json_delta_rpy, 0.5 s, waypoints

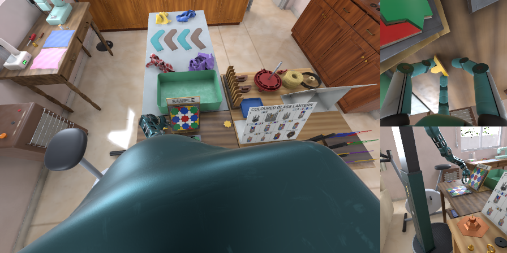R 511 15 16, 0 0 -100, -33 94 0, 40, tips 0 -28 153, 25 14 153, -25 14 153. Base. Camera 84 -24 909, 37 -16 -91, -40 -92 0

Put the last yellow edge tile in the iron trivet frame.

{"arm": {"position": {"x": -0.2, "y": -0.1, "z": -0.2}, "grip": 0.17, "thumb": {"thumb_x": 0.0, "thumb_y": 5.6, "thumb_z": -1.0}, "index": {"index_x": -5.9, "index_y": -3.0, "index_z": -0.7}, "middle": {"middle_x": 5.9, "middle_y": -3.0, "middle_z": -0.7}}}
